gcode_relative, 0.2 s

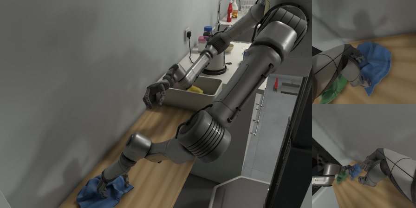R 541 153 211, -31 86 -40, 94 34 0, 26, tips 15 30 134, 25 72 136, 7 72 135, -11 73 131. L 580 504 20, 1 1 -100, -74 -67 -2, 71, tips 12 -8 134, 25 -94 136, 7 -95 136, -11 -95 131. Camera 139 1014 818, 35 -77 -54, -92 -38 -6

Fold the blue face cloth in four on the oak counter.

T2 G91 G1 X-0.1 Y0.4 Z-4.0 A0.0 B0.0 C0.0 S71.3
